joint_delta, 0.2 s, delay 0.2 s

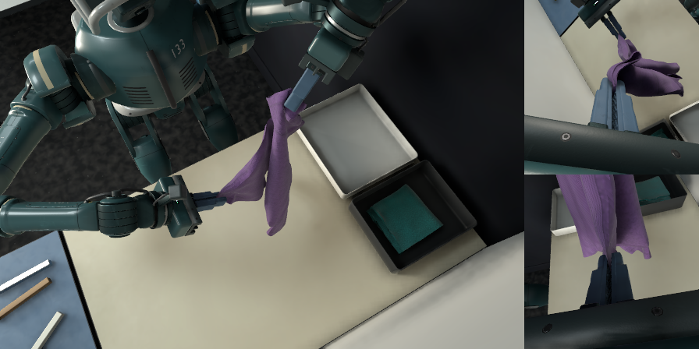R joints 103 44 -90 103 -49 48 -40, 459 -11 1063, 5 82 -57, 100 -3 4, 3. L joints 124 27 -65 51 121 -114 -93, 469 149 1317, 6 -56 -82, -58 65 -49, 3. Torso joints 318. Base. Camera 747 -44 1807, -36 17 -92, 47 88 -2

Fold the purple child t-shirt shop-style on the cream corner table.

R563482490457482583529497 L518491477475466494549498 B500500500
